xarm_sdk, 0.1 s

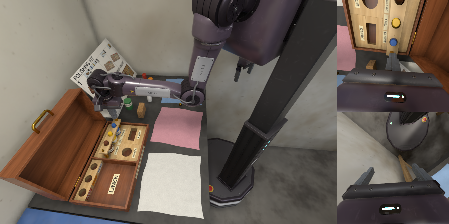R 153 -189 933, 0 0 -100, 0 100 0, 110. L 339 527 936, 1 1 -100, 66 75 1, 0. Base. Camera -237 602 1508, 56 -37 -74, -60 -80 -5
right.set_servo_cartesian([152.8, -188.7, 933.1, 180.0, -0.1, 180.0])
right.set_gripper_position(850)
left.set_servo_cartesian([338.9, 526.6, 935.5, 179.4, 0.2, 138.3])
left.set_gripper_position(0)
base.move(0.0, 0.0, 0.0)

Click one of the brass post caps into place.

right.set_servo_cartesian([152.3, -189.2, 933.0, 179.9, -0.1, 180.0])
left.set_servo_cartesian([339.4, 526.9, 932.8, 179.1, 0.2, 138.3])
left.set_gripper_position(1)
base.move(-0.1, -0.1, 0.0)
